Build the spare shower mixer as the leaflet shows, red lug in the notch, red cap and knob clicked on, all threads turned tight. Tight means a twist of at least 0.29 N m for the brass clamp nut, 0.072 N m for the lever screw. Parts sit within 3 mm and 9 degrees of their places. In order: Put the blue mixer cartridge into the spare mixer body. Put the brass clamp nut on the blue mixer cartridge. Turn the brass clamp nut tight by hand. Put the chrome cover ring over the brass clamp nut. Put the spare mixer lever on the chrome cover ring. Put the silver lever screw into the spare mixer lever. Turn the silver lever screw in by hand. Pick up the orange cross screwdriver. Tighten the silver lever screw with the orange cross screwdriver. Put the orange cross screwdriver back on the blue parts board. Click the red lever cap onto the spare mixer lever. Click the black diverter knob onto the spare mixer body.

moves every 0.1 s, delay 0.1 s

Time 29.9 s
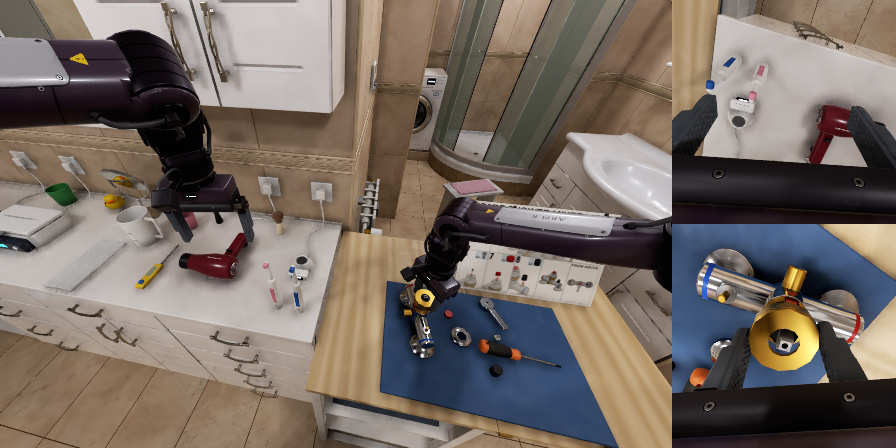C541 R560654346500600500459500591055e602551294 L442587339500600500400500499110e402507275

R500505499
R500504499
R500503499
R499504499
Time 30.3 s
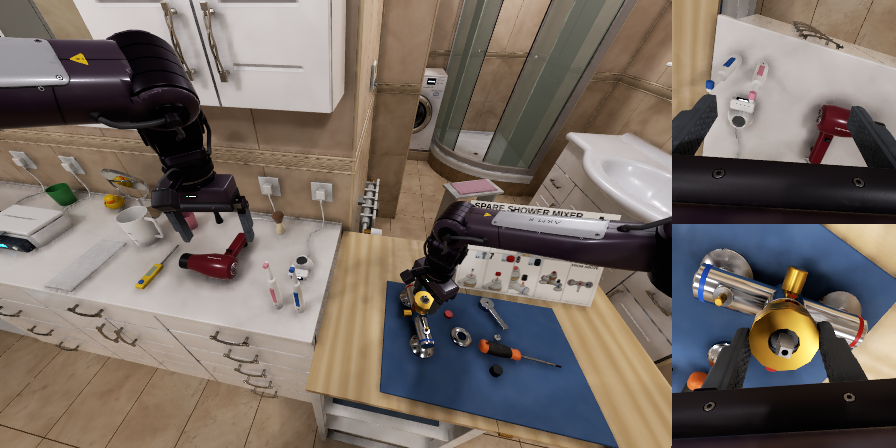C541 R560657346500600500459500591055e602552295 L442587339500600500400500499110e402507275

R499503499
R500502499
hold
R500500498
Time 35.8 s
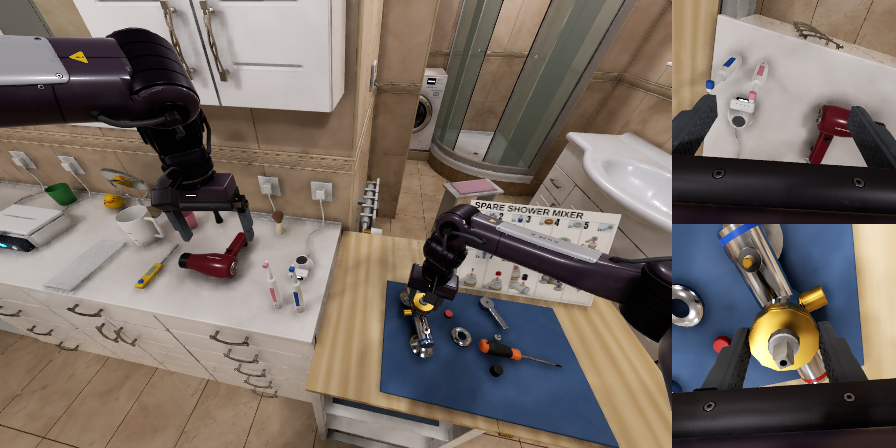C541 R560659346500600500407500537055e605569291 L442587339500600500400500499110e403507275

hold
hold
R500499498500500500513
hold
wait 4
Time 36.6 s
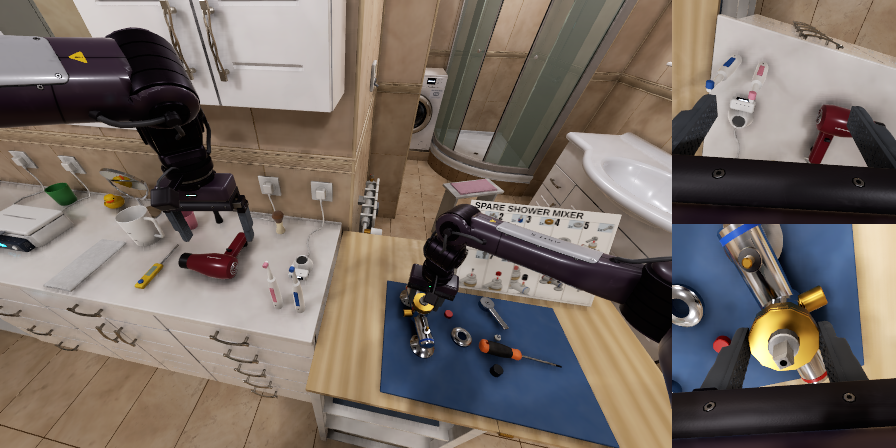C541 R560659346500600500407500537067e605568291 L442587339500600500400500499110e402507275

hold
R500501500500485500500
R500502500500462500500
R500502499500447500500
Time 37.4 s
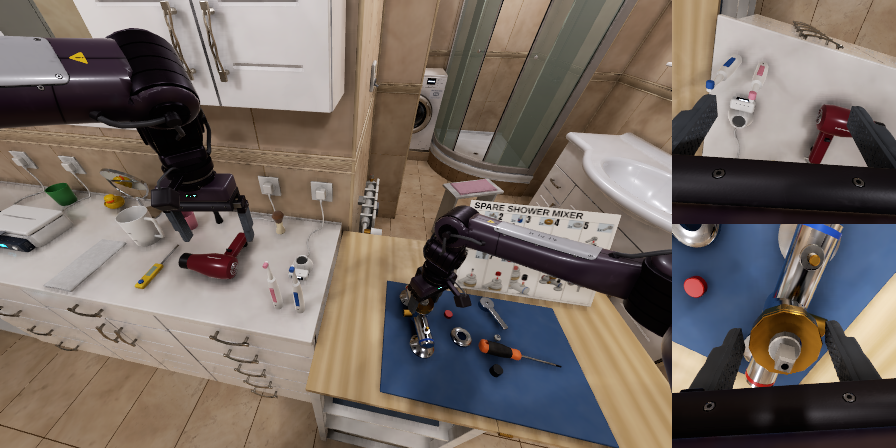C541 R560660346500600500421500439068e604565292 L442587339500600500400500499110e402507275

R500499499500444500500e495490506
R500499498500443500500
R500498499500443500500
R500498499500443501500
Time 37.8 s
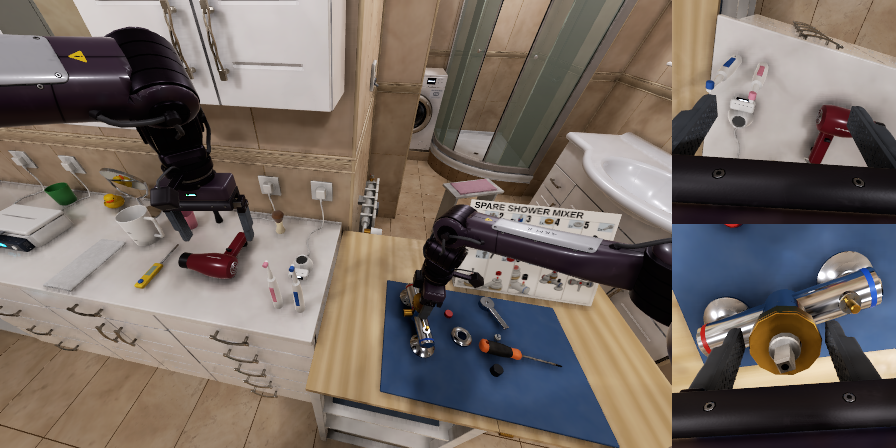C541 R560659346500600499496499400068e603560294 L442587339500600500400500499110e403507275

R500499499501443501500e496488504
R500499498501443500500
R499499499500444500500
R499499499500444500500
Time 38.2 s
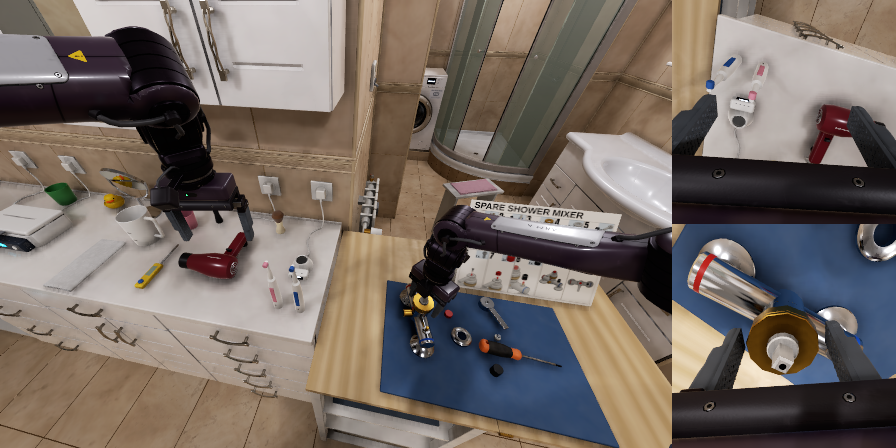C541 R560659346500600500567500425068e602556294 L442587339500600500400500499110e402507275

R500499499501443500500
R500499499501443500500e493488505
R500499498500443500500
R500499498500443500500
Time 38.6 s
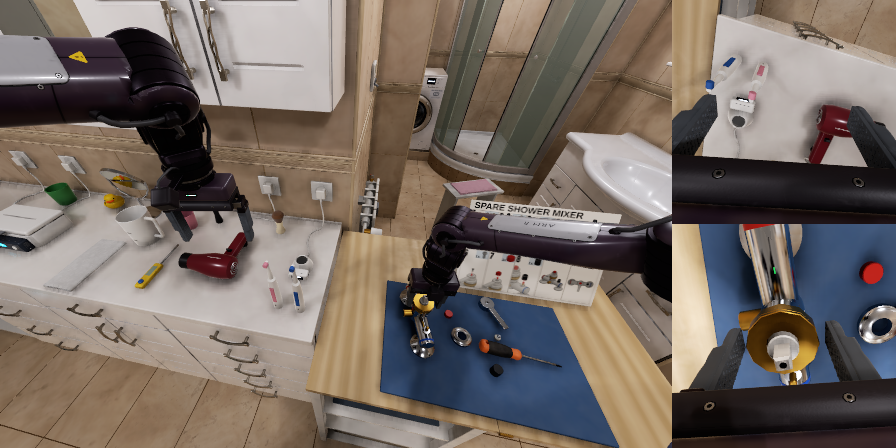C541 R560660346500600500600500503068e601552296 L442587339500600500400500499110e402507275

R500499499500443500500e497498502
R500499499500443501500
R500499499500444501500e497499502
R500498499501444500500e499503501
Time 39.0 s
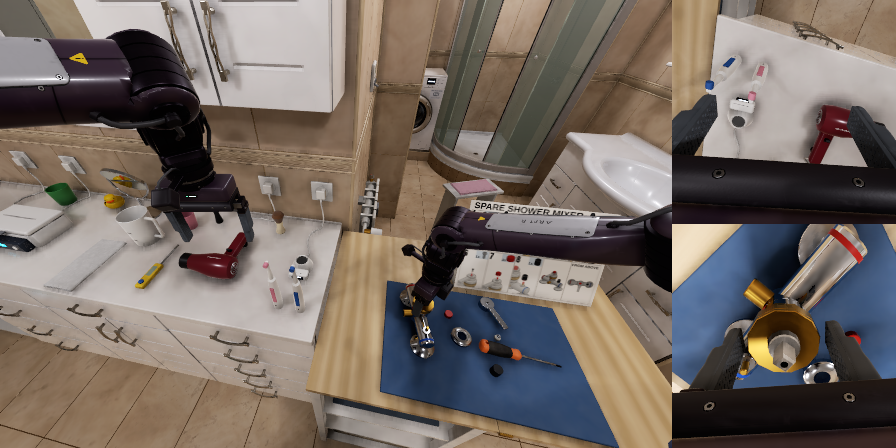C541 R560659346500600499562501579068e599549296 L442587339500600500400500499110e403507275

R501499498500443500500
R500500498500458500500
R499499500500482500500
R500499499500496500500
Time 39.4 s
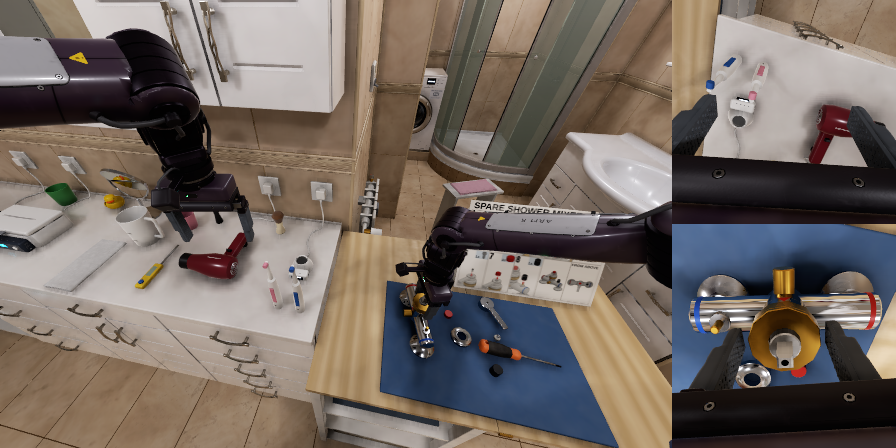C541 R560659346500600500489500599068e599548297 L442587339500600500400500499110e402507275

hold
R500499499500501500460
R500499499500501500460
R500499499500500500460
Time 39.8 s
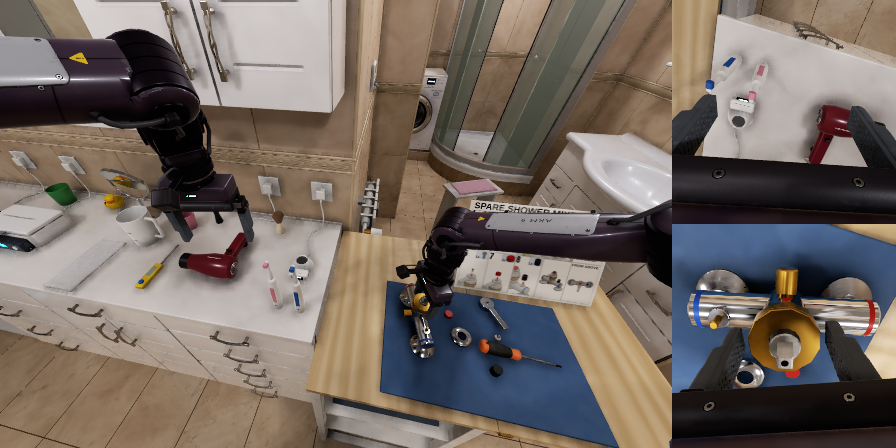C541 R560659346500600500486500599068e599548297 L442587339500600500400500499110e402507275

R500499499500500500460
R500499499500500500490
R500499499500514500490
R500499499500535500490
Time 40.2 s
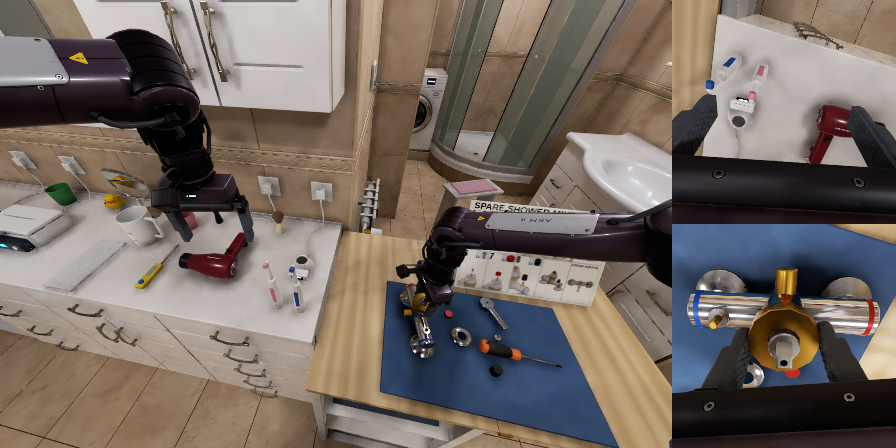C541 R560659346500600499486500599055e599548297 L442587339500600500400500499110e402507275

R500499499500548500500
R500499499500552500500
R500499499500552500500
R500499499500552500500
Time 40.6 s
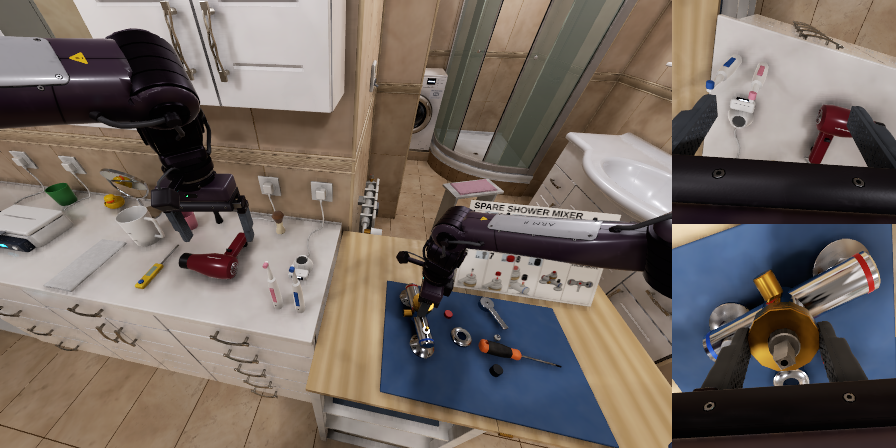C541 R560659346500600500549500587055e601553295 L442587339500600500400500499110e402507275

R500499500500552500500
R500499500500552500500
R500499500500552500500e499507501
R501499500499552500500
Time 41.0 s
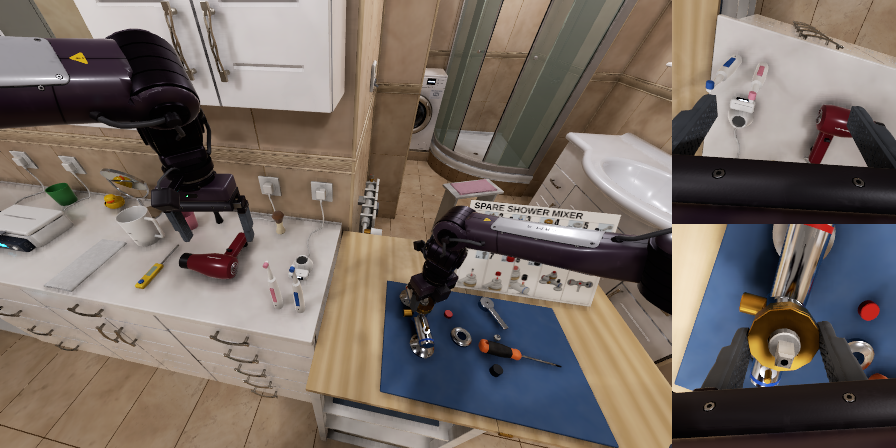C541 R560659346499600500599501517055e603558294 L442587339500600500400500499110e402507275

R501499500499552500500
R501499500500552499500
R501499500500552499500
R501499500499553500500
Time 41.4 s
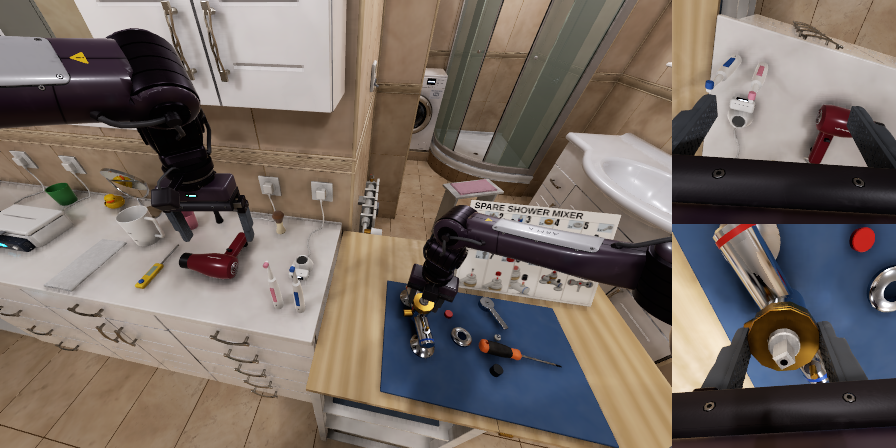C541 R560659346499600500581501441055e604562293 L442587339500600500400500499110e403507275

R502499500499553500500
R502499499499552499500e497505502
R501499499499551499500
R501499499499552499500
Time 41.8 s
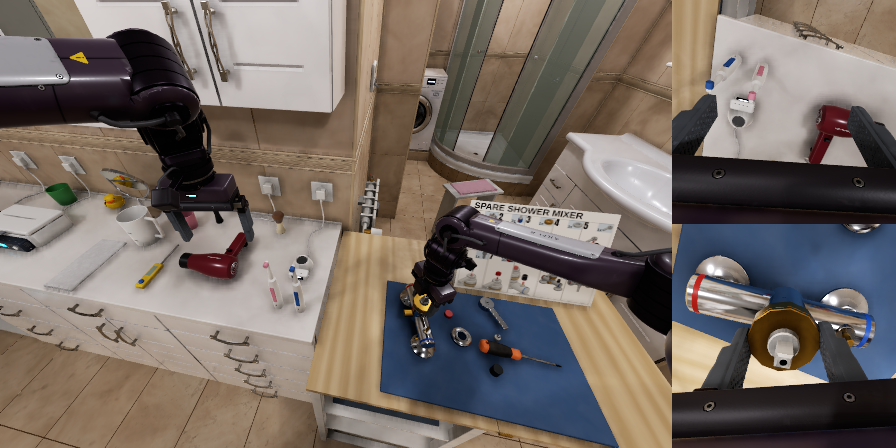C541 R560659346499600500524501403055e605565292 L442587339500600500400500499110e403507275

R501499499499552500500e497503502
R501499499499552500500e496498504
R501499499499552500500
R501499498499552500500e496499504
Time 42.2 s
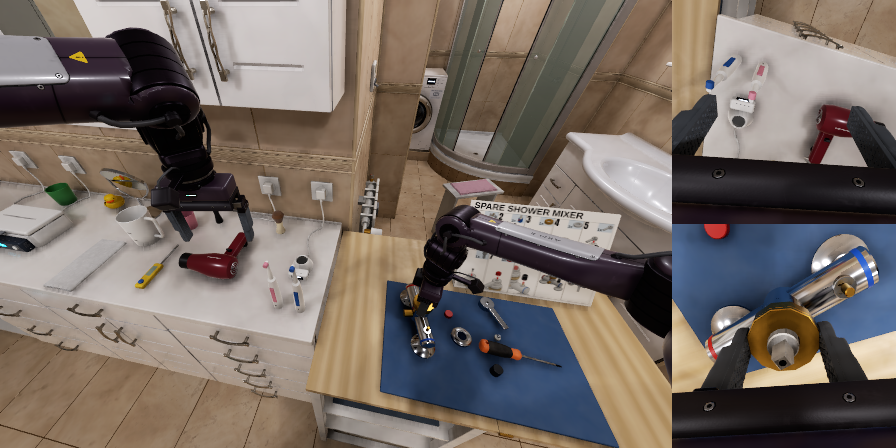C541 R560659346500600501447500415055e605566292 L442587339500600500400500499110e403507275

R501498498499552500500
R500498498499552500500
R500498498499552500500e496498504
R500498498499552501500
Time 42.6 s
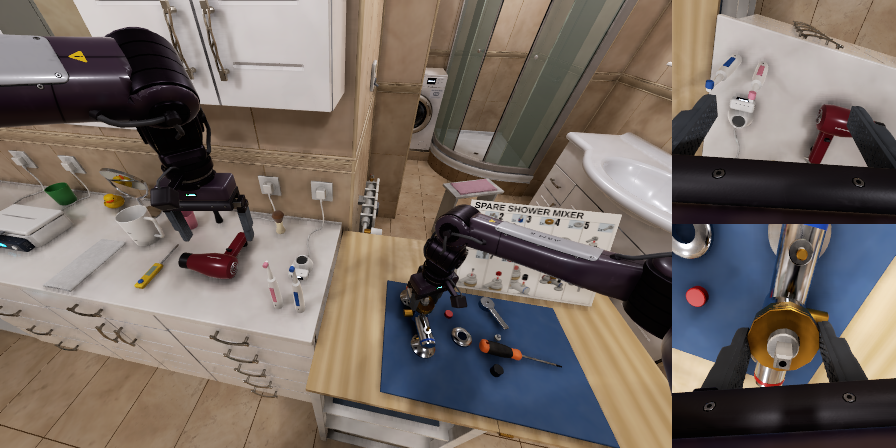C541 R560659346500600500402500479055e605567291 L442587339500600500400500499110e403507275

R500498498499538501500
R500498498499517501500
hold
R499498498500500500500
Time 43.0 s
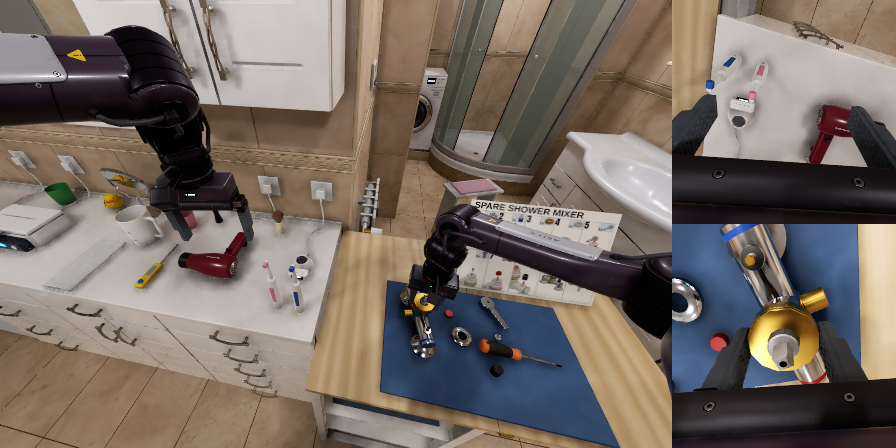C541 R560659346500600500405500532055e605567291 L442587339500600500400500499110e402507275

hold
hold
R500498498500500501513
hold
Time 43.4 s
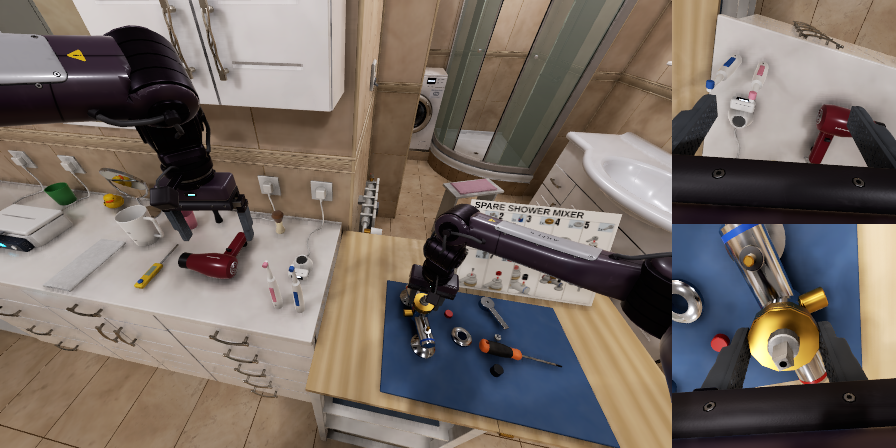C541 R560659346500600500406500533055e604567291 L442587339500600500400500499110e402507275

hold
hold
hold
hold
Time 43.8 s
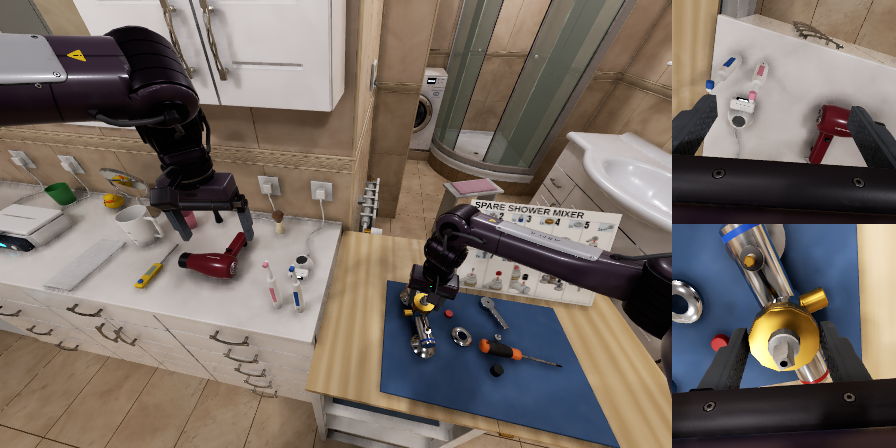C541 R560659346500600500406500533066e605567291 L442587339500600500400500499110e402507275

R499500499500499500500
R499500499500485500500e496496504
R500500499500462500500
R500499499501447500500
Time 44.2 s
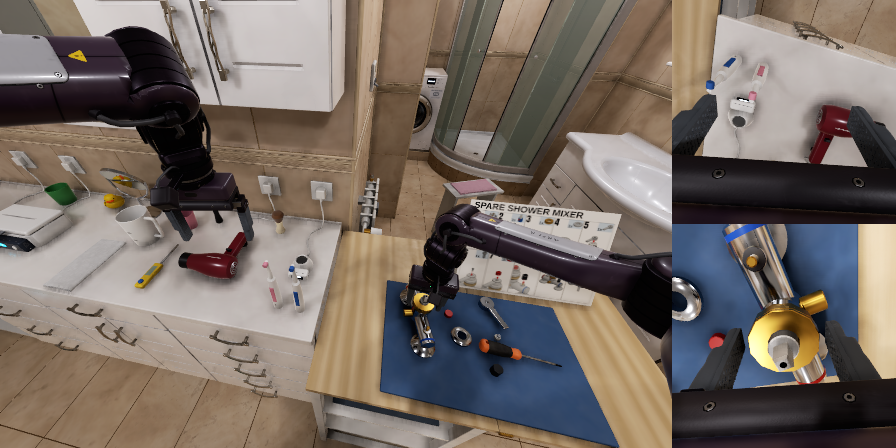C541 R560659346500600500403500524068e604566292 L442587339500600500400500499110e402507275

R500499499501443500500e497492504
R500499499500443500500
R499499499500443500500
R500499499500443500500e495490505
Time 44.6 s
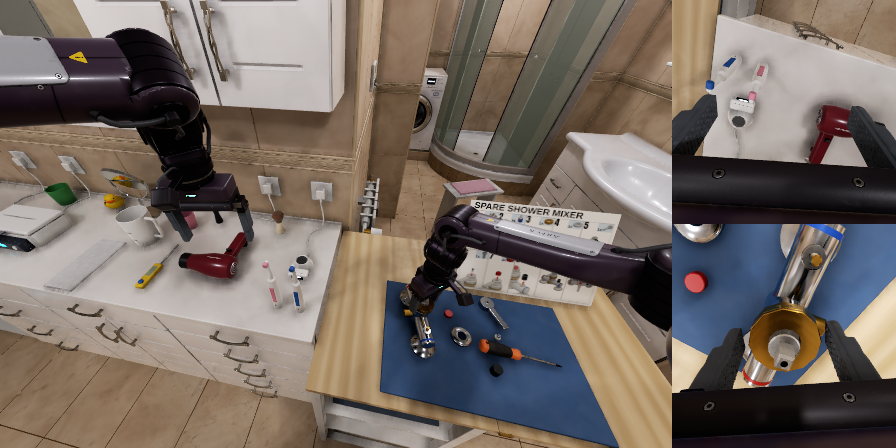C541 R560659346500600500418500443068e604563293 L442587339500600500400500499110e402507275

R500499499500444500500
R500499499501444500500
R500499498501443500500e496490504
R500499498500443500500
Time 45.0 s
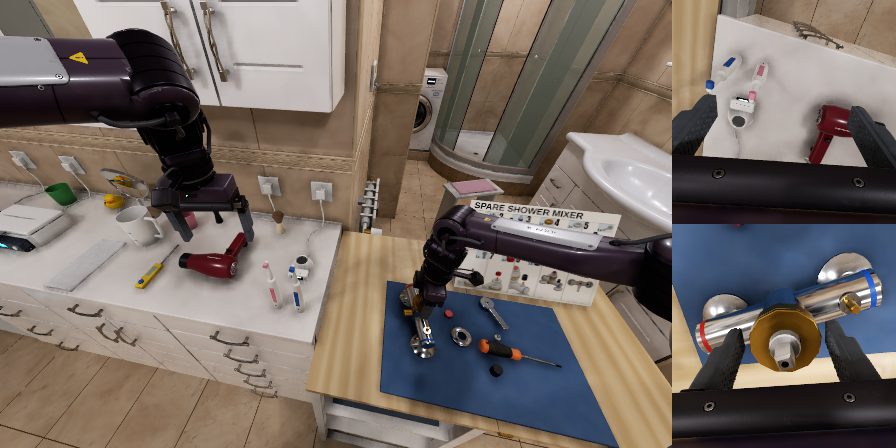C541 R560659346500600500490500401068e603559294 L442587339500600500400500499110e402507275

R500499499500443500500
R500499499501443500500e494490504
R500499499501443500500
R499499499500444500500
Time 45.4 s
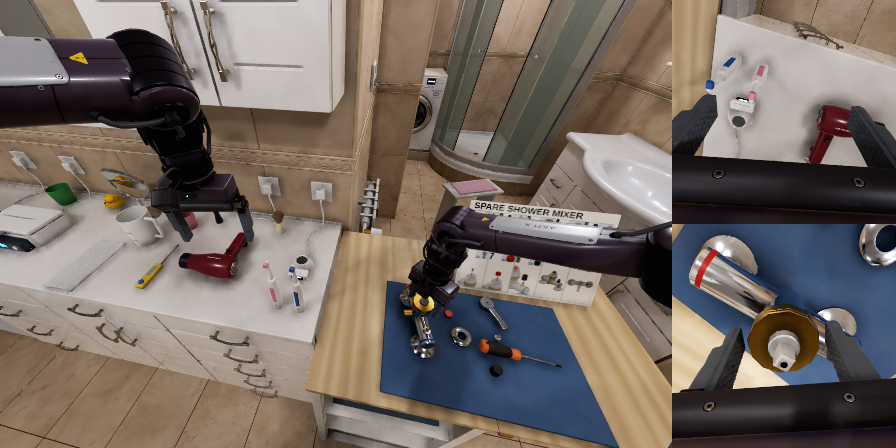C541 R560659346500600500577500437068e601553295 L442587339500600500400500499110e402507275

R499499499500444500500e492488505
R500499499500443500500e494493504
R500499499500443500500
R500500499500443500500e498501502
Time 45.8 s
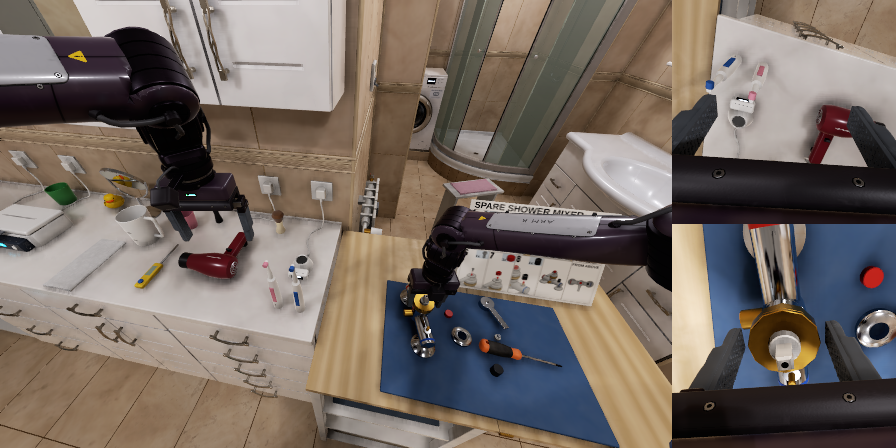C541 R560659346500600500598500518068e599549296 L442587339500600500400500499110e402507275

R500500499501443500500e499504501
R501500498500444501500e500502500
R500499499500443500500e499502501
R500499499500443500500
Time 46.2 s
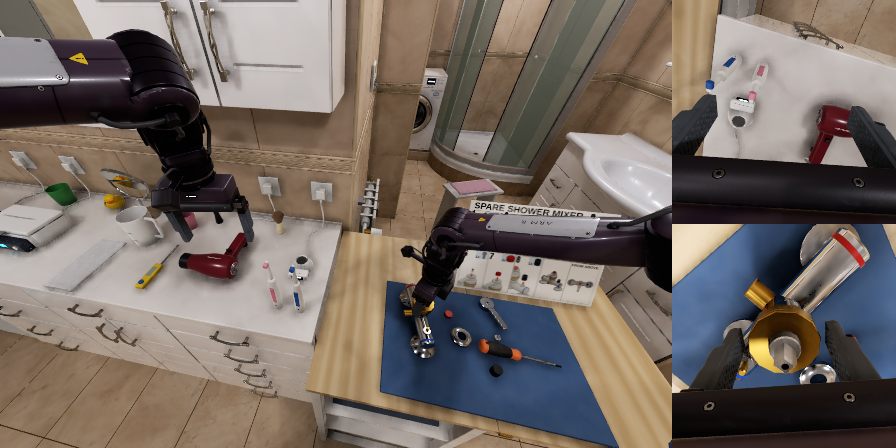C541 R560659346499600500558500581068e600550296 L442587339500600500400500499110e402507275

R500499499500443500500e498501502
R500499499501458500500
R500500498500482500500
hold
